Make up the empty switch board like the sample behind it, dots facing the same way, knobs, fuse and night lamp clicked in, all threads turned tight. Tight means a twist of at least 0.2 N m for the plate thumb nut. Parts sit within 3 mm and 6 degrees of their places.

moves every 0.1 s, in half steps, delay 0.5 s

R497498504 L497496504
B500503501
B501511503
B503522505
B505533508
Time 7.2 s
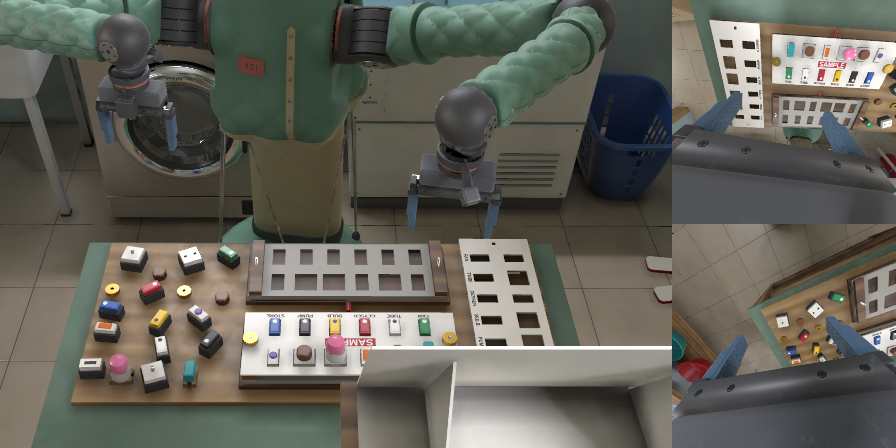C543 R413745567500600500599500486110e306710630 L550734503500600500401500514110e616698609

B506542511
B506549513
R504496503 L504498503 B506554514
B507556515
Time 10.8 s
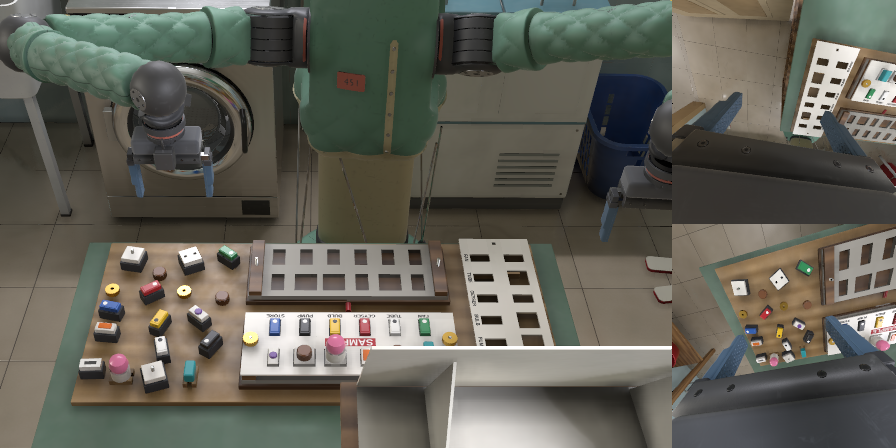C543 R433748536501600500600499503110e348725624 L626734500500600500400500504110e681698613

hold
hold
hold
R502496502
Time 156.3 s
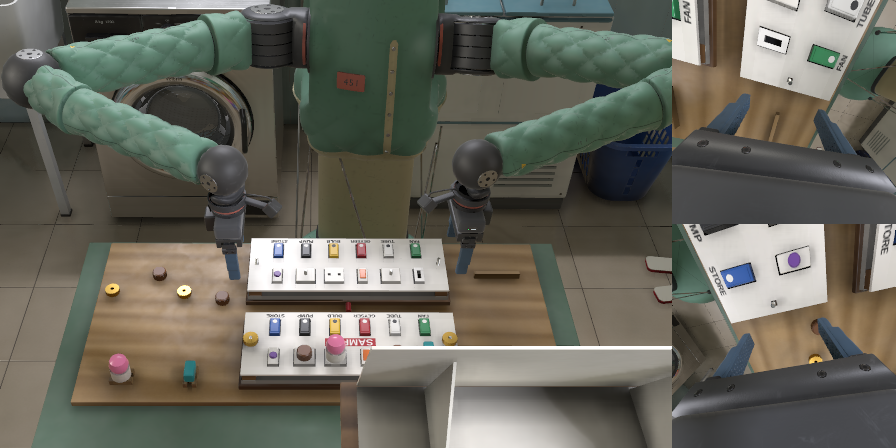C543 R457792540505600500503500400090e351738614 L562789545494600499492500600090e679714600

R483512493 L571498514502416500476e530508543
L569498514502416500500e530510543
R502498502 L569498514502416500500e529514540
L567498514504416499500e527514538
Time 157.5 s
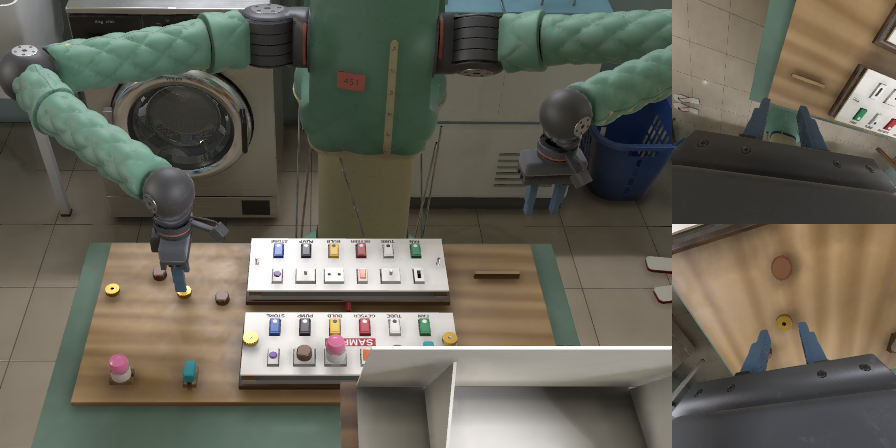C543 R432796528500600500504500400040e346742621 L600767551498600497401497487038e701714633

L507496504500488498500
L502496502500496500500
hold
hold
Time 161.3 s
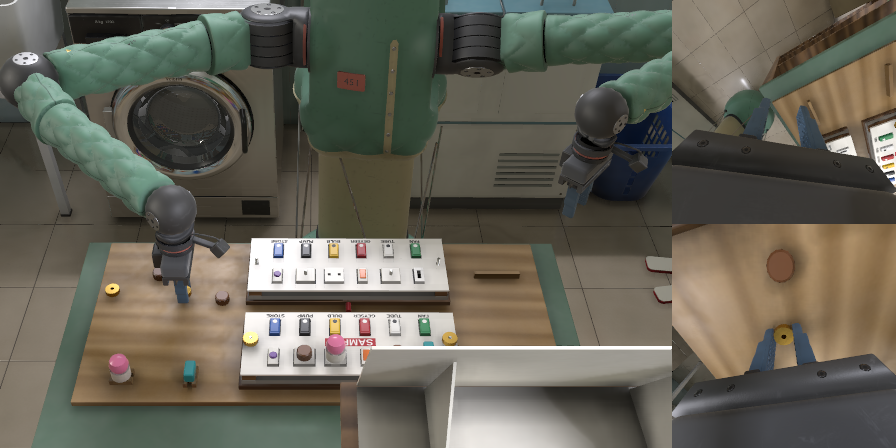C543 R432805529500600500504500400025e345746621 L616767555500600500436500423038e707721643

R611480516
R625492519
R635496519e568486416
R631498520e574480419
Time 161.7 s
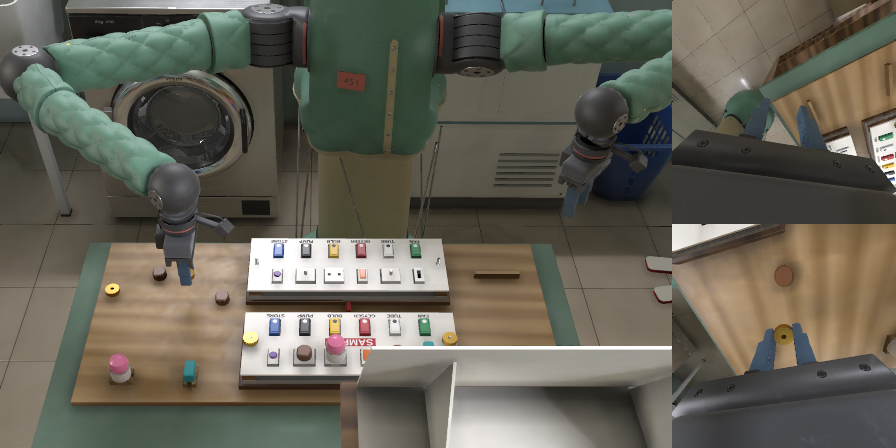C543 R435794529500600500504500400025e347741620 L616767555500600500436500423038e707720643

R633496521e580482418
R633496521e584488419
R629496520500500498500e587492422
R629498520e595490423
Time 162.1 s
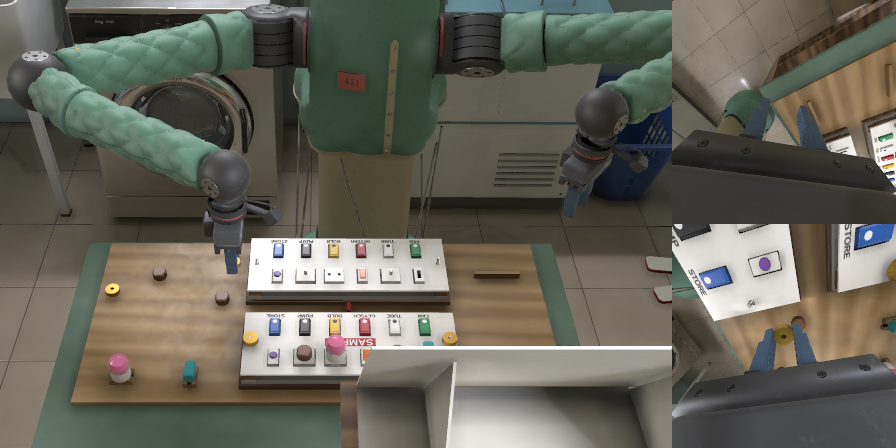C543 R460788532499600500504500400025e356737608 L616767554500600500436500423038e707721643

R629498520e601490427
R629496518e608490430
R629496520e611492435
R633496521e617494438
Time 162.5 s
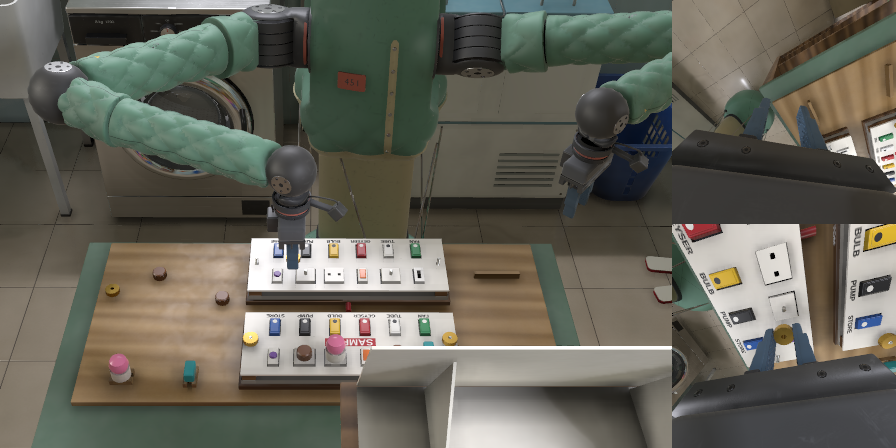C543 R484788535500600500504500400025e371732592 L616767555500600500436500423038e707721643

R631496520e620498443
R625496519e618498451
R615496517
R593498515
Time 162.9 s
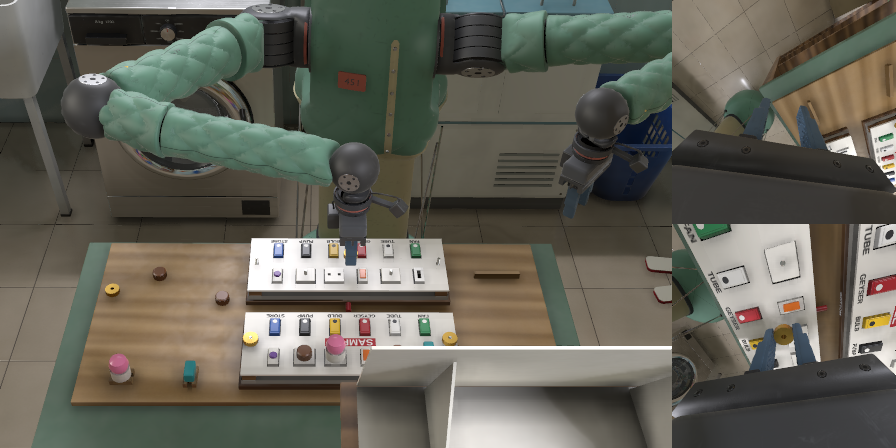C543 R515788539500600500503500400025e391729578 L616767555500600500436500423038e706720643

R561506510
R535510507
R513506505
hold
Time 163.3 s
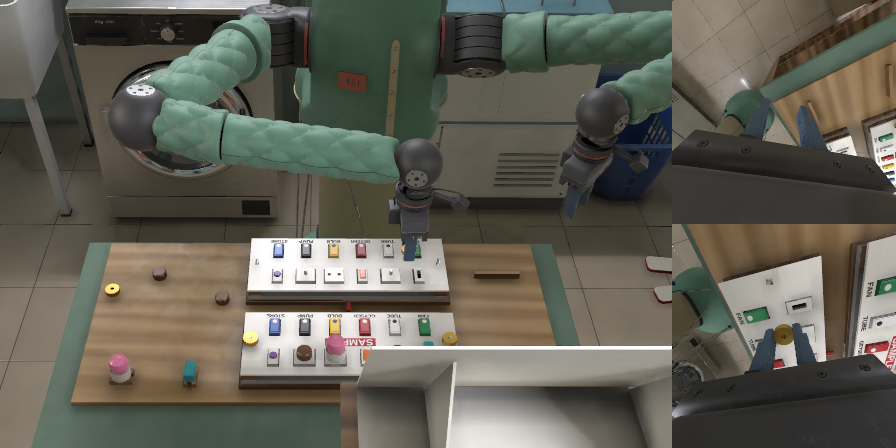C543 R539788543500600500504500400025e415726566 L617767555500600500436500423038e706720643

R498498502
hold
hold
hold
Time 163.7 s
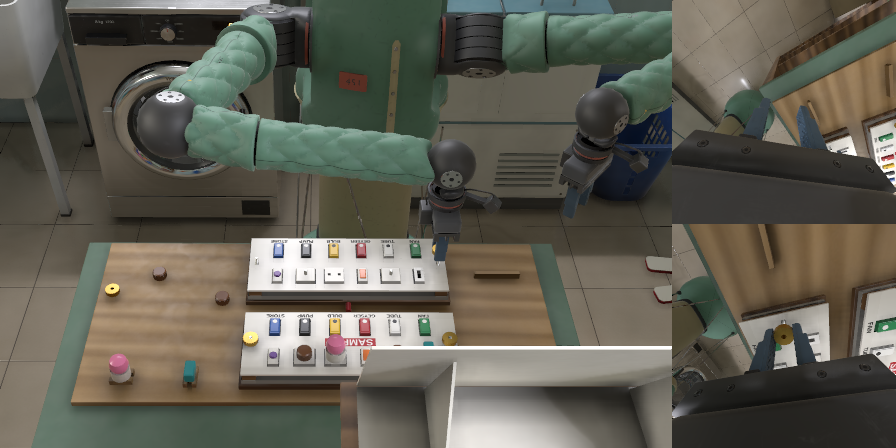C543 R554789544500600500503500400025e428727562 L616767555500600500436500423038e706720643

R495496503
hold
hold
hold
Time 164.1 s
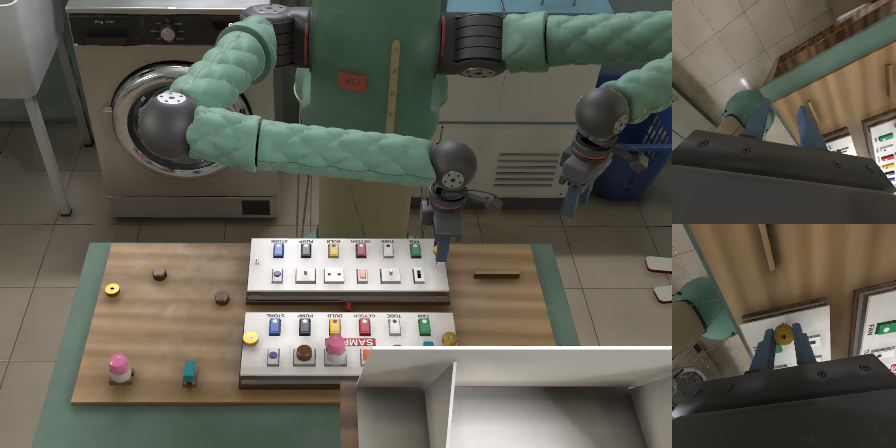C543 R555790545500600500504500400025e429727562 L616767555500600500436500423038e706720643

R498498502
hold
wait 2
R500498502
R500504502
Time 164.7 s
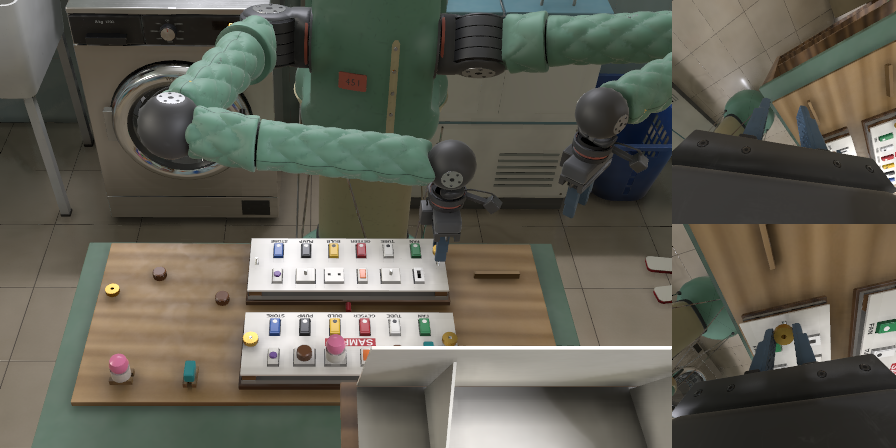C543 R554790545500600500504500400025e429727562 L616767555500600500436500423038e706720643

R500508502
R500510502
R500508502
R498508502
R498506502
R497506504
R499506504
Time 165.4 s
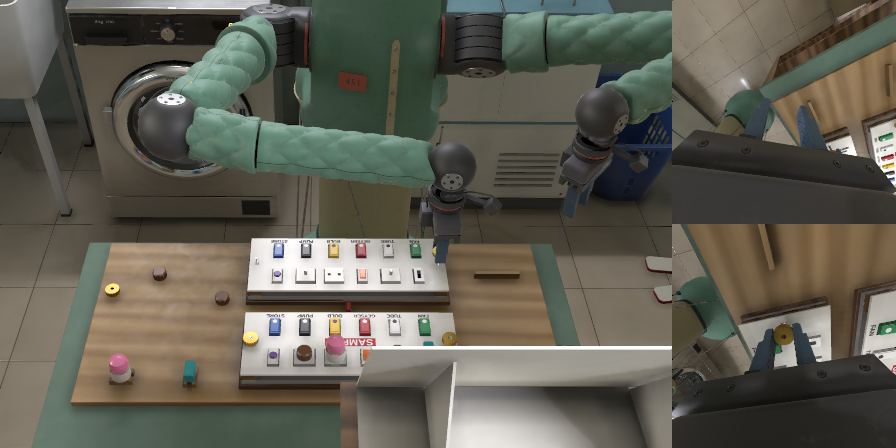C543 R554791545500600500504500400025e429728562 L616767555500600500436500423038e706720643

R500506502
R500504502
R498502502
hold
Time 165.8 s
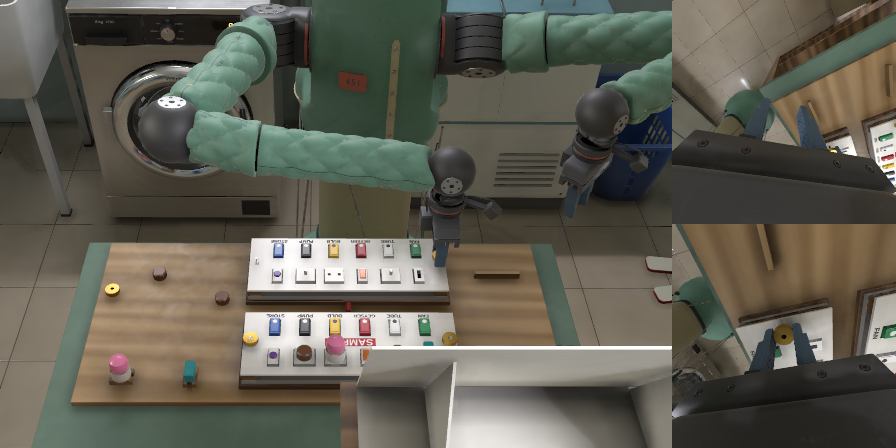C543 R554793544500600500504500400025e429729561 L616767555500600500436500423038e706720643

hold
R498498502500500500514
hold
hold
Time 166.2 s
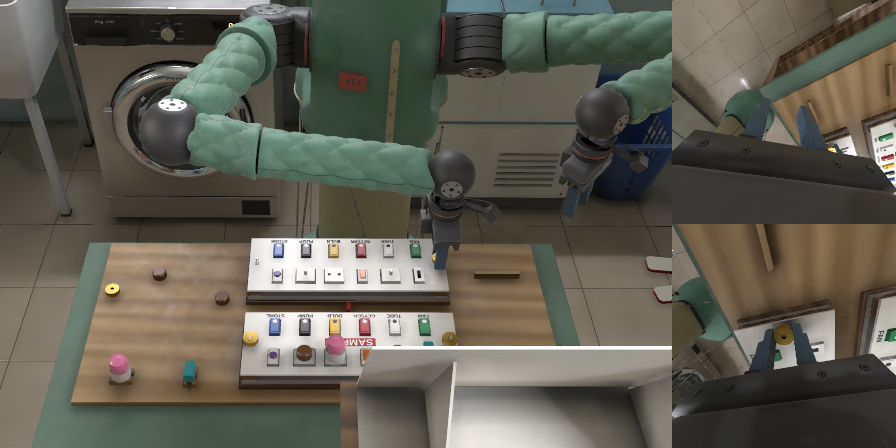C543 R554795545500600500504500400025e429730561 L616767555500600500436500423038e706720643

hold
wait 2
R493480503
R485464501
R464462499500498500500
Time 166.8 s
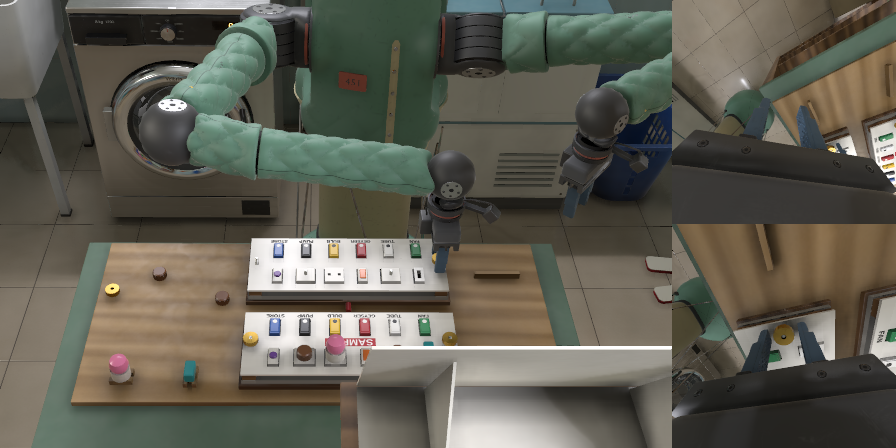C543 R554795544500600500504500400038e429730561 L616767555500600500436500423038e706720643

R437472497500494500500e450492516
R405484493500490500500 L498496502
R385490491500488500500
R372498488500488500500
R372498488500488500500e395518546
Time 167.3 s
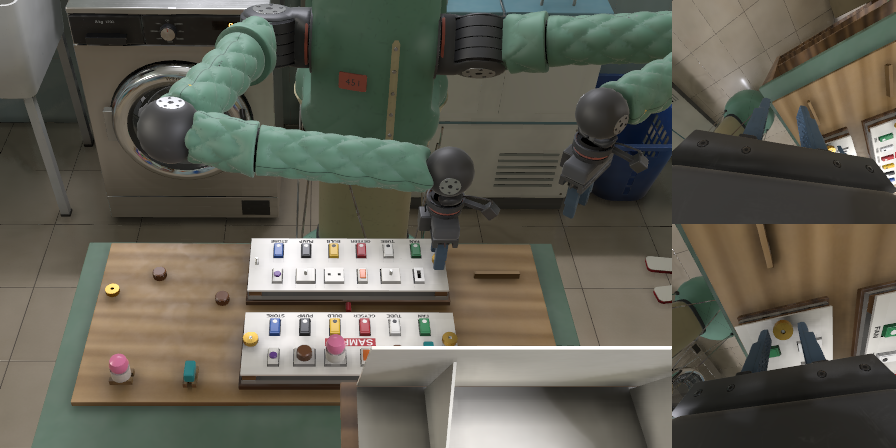C543 R553792544500600500504500400038e428728562 L616767555500600500436500423038e706720643

R368498487500488500500e396516552
R371496490500488500500e401520555
R367498489500488500500e402518562 L491496502500498500500
R367498489500488502500 L480498500500494500500
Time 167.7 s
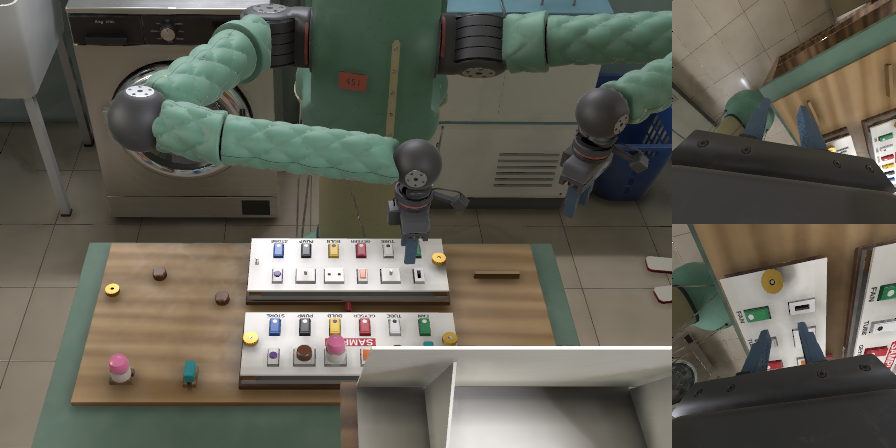C543 R539788543500600500509500400038e411728567 L616767555500600500436500423038e706720643

R365496489500488502500 L460496496500488500500
R367498489500488500500 L442498492500484500500
R368498487500488500500e424522570 L422496490500478500500e455444440
R368498487500488500500e431518570 L409496488500472500500e441434429
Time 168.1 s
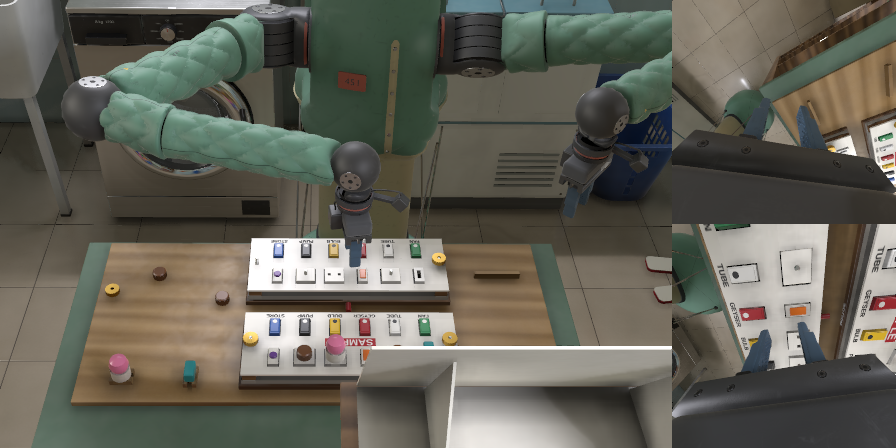C543 R509788540501600500518500402038e388730579 L616767555500600500436500423038e707720643

R366498487500488502500e435518570 L399496486500468500500e432432421
R369498490500488502500e443520568 L396498487500468500500e429440418
R369498490500486500500e447520569 L393502486500468500500e421440417
R369498490500486500500e452522568 L393508486500468500500e417444418
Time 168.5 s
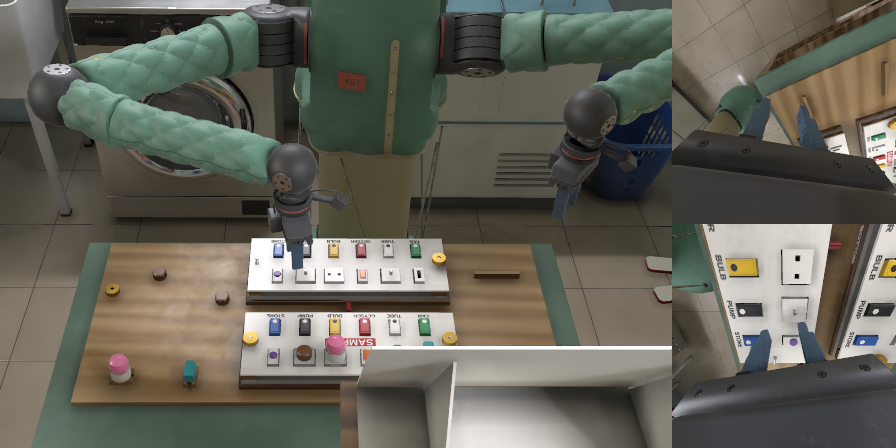C543 R482788537501600500527500404038e368735594 L609767553499600500442500418038e703716638

R370498488500488500500e459520563 L395522485500470500500e413454417
R370496488500488502500e463518560 L397536485500470502500e413466417
R370498488500488502500e468518555 L409556488498472502500
R374500489500488502500e471518553 L426568491498476500500
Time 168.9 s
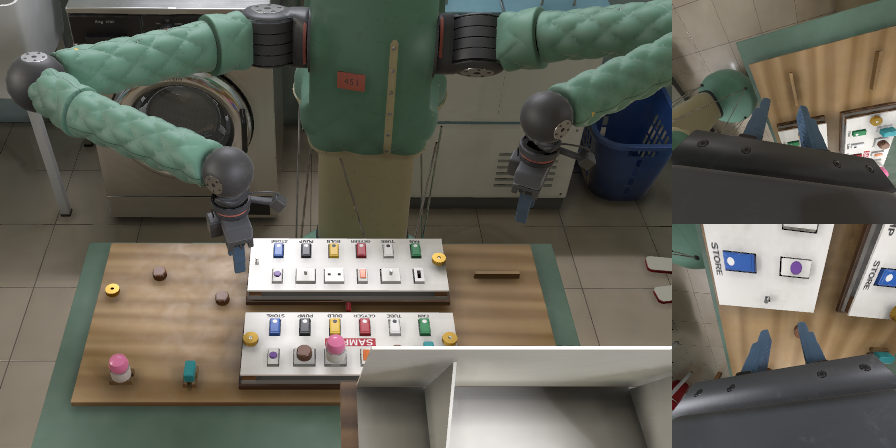C543 R458789535500600500534500406038e353738611 L592767551500600500458500409038e691703625

R385514491500490500500e477520544 L448568494500484500500
R407528493500492500500e483520533 L468556496500490502500
R438530496500494502500e493512515 L486538499
R462522496500496502500e497508505 L498524502
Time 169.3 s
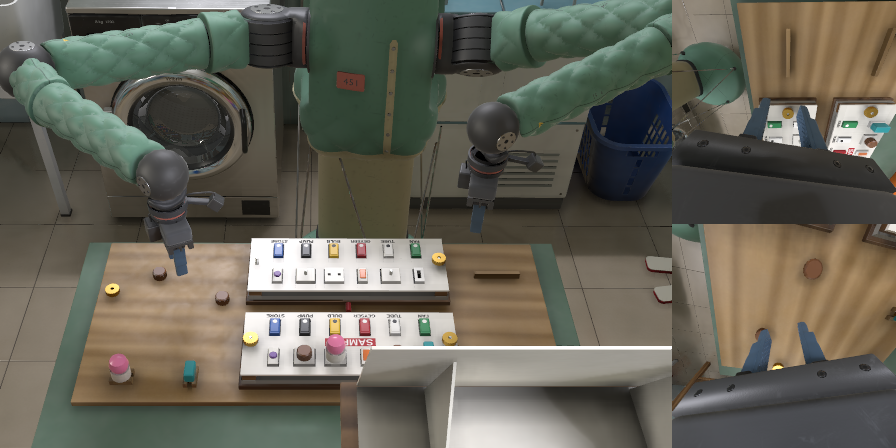C543 R427789532501600500544500410038e343742626 L567772547500600501482501402038e674692609

R484508499e501510494
Re502508492
L502498502
hold
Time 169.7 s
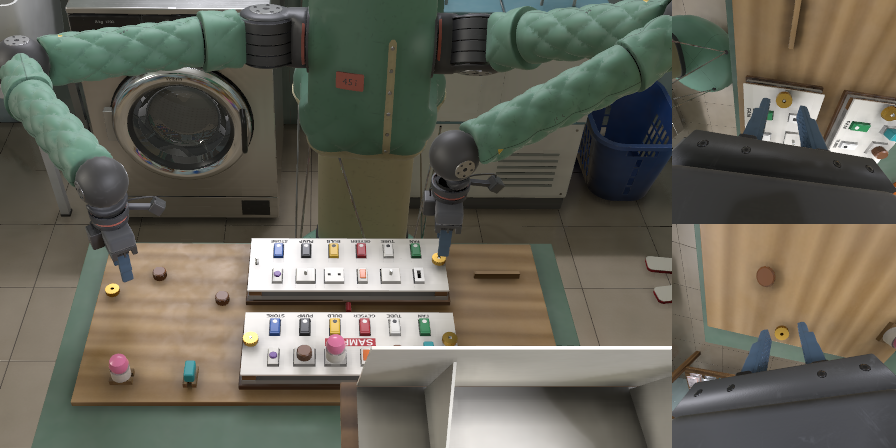C543 R405791530501600500550500414038e337745638 L555784545501600501495501400038e663691598

hold
hold
R504494503
R507494504 L506498501
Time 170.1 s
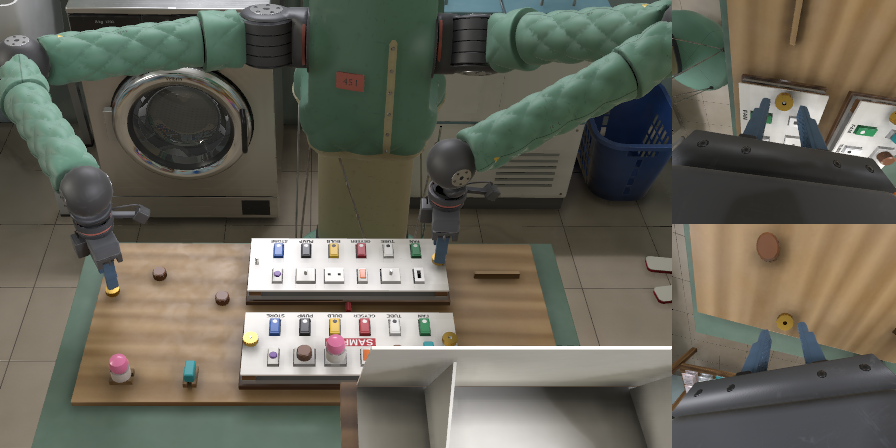C543 R397796529501600500552500415038e336747640 L554789545500600500496500400038e662692596

R508494502
hold
hold
hold
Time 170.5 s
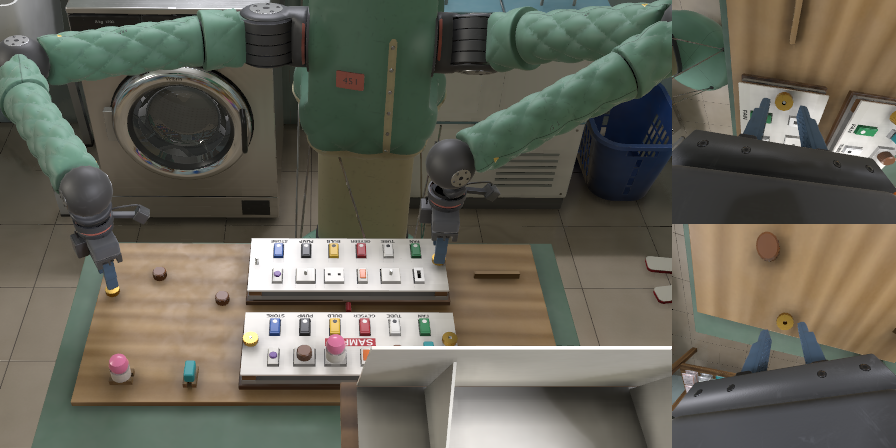C543 R397796529501600500552500415038e336747640 L554789545500600500496500400038e662692596

hold
hold
hold
hold
hold
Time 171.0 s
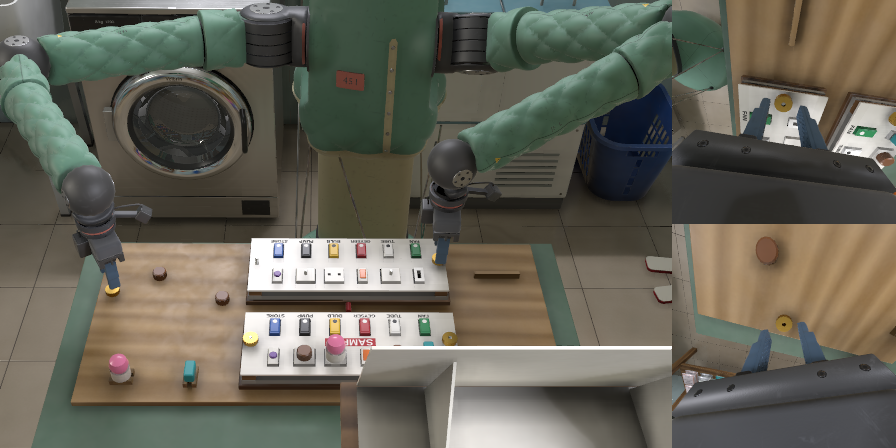C543 R398796529500600500552500415038e336747639 L554789545500600500496500400038e662692596

R501498504
hold
R500496502
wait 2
R502508500498498502500 L504506503
R500520500 L503516505
R500534500 L504524503
R502536500 L502522502
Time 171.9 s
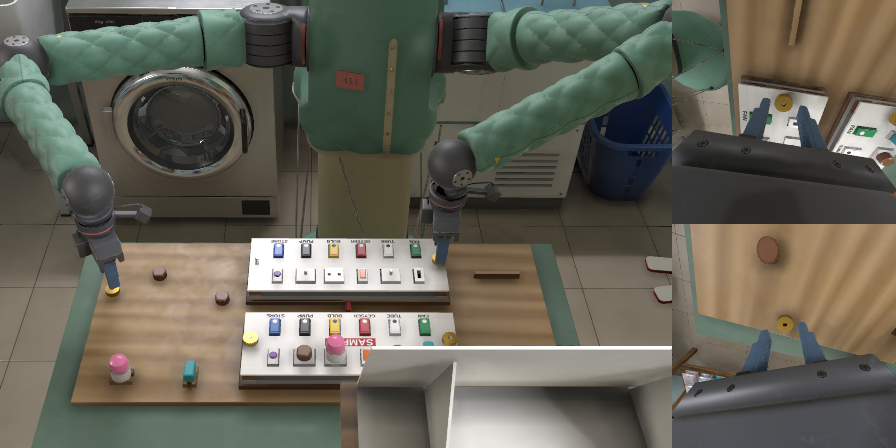C543 R398796529501600500552500415038e336747640 L554789545500600500496500400038e662692596

R502532500 L502518502
R502520502 L502512502
R502506502
hold
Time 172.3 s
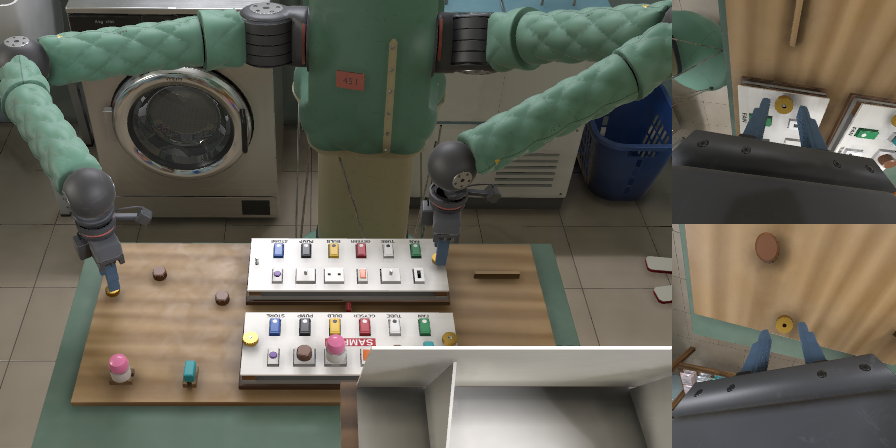C543 R398797529500600500553500415038e336748640 L555790545500600500496500400038e663693596

hold
R502498500500500500478
R502498500
hold
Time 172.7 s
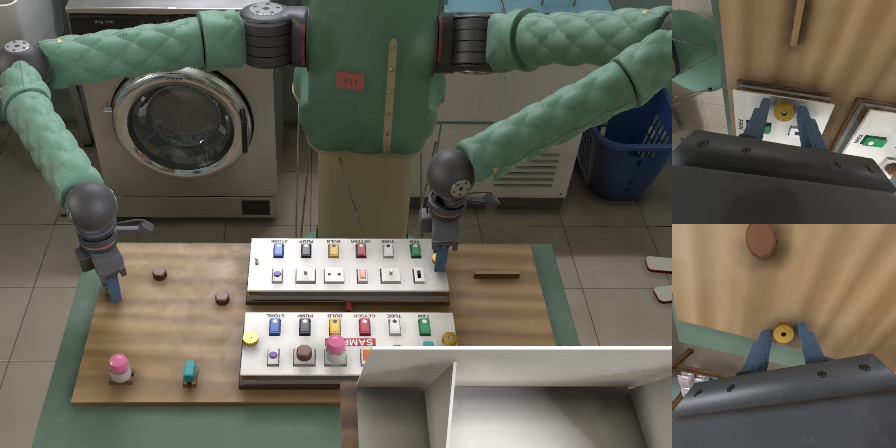C543 R397805528500600500553500415038e336750640 L555795545500600500496500400038e662694594

hold
hold
hold
hold
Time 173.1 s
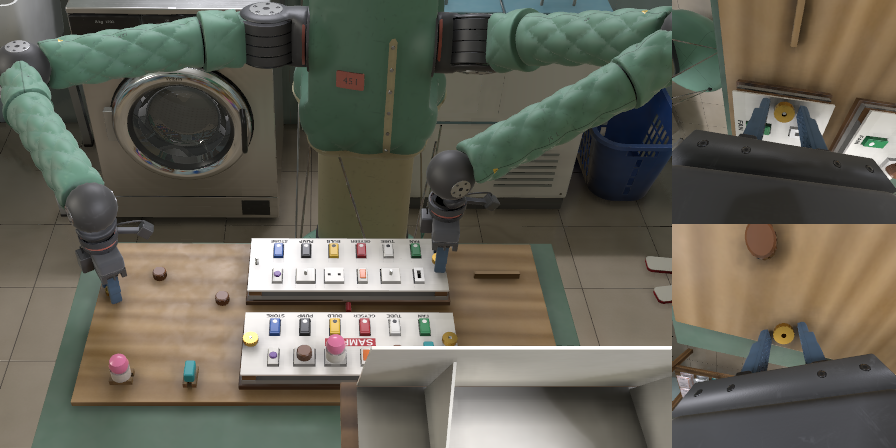C543 R397805528500600499553500415038e336750640 L555795545500600500496500400038e662695594

hold
R502476502
R505454503e507484487
R517428506e510476482
R535414509e513474474
R564428515
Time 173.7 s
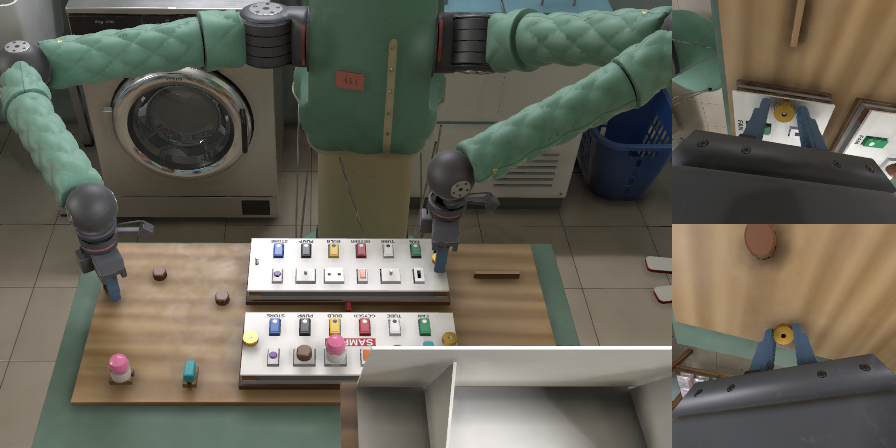C543 R397806528500600499553500415025e336750640 L555795545500600500496500400038e662695594

R592456521
R616482523
R627492526e534484435
R637498528e539482428
